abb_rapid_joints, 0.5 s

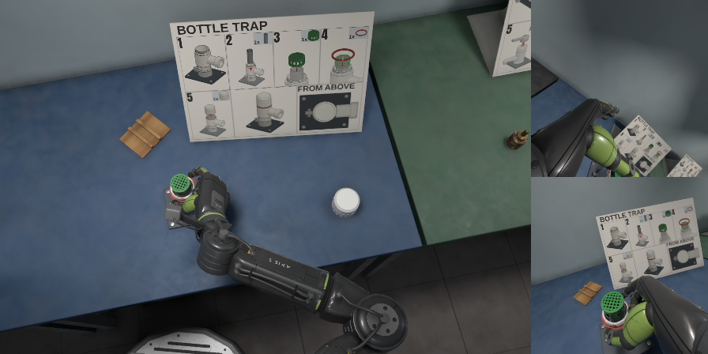R joints 73 49 -81 123 31 -61 122, 510 -68 122, 25 66 -71, 93 -36 0, 37, tips 15 11 124, 15 81 125, 7 44 67, -10 41 59, -22 41 54. L joints 71 56 -17 139 66 -89 139, 416 173 424, 53 -83 -18, -79 -56 24, 96, tips 15 12 123, 21 -106 124, 4 -106 125, -13 -107 122, -28 -104 102. Torso joints 406. Base. Camera 206 -273 1096, 33 4 -94, 8 -100 -1
T_ROB_R: MoveAbsJ [72.5,48.6,-80.5,123.3,31.0,-61.1,122.0], vmax, fine, tool0;
T_ROB_R: g_MoveTo 36.7;
T_ROB_R: Set_thumb [15.4,10.7,124.0];
T_ROB_R: Set_index [14.8,81.0,125.1];
T_ROB_R: Set_middle [6.5,43.8,66.7];
T_ROB_R: Set_ring [-10.3,41.3,59.5];
T_ROB_R: Set_little [-21.7,41.1,53.6];
T_ROB_L: MoveAbsJ [70.6,56.4,-17.1,138.6,66.3,-89.3,139.2], vmax, fine, tool0;
T_ROB_L: g_MoveTo 96.0;
T_ROB_L: Set_thumb [15.1,12.0,123.1];
T_ROB_L: Set_index [21.1,-105.6,124.2];
T_ROB_L: Set_middle [4.0,-106.2,125.3];
T_ROB_L: Set_ring [-12.6,-106.9,121.5];
T_ROB_L: Set_little [-28.1,-104.4,102.2];
Set_torso [405.6];
Set_base [0.0,0.0,0.0];

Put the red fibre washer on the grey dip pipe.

T_ROB_R: MoveAbsJ [72.3,48.5,-80.6,123.2,30.7,-61.0,122.1], vmax, fine, tool0;
T_ROB_R: g_MoveTo 44.1;
T_ROB_R: Set_thumb [15.0,4.9,123.9];
T_ROB_R: Set_index [15.0,86.9,125.1];
T_ROB_R: Set_middle [6.5,43.8,67.3];
T_ROB_R: Set_ring [-10.3,42.2,59.6];
T_ROB_R: Set_little [-21.3,41.1,53.4];
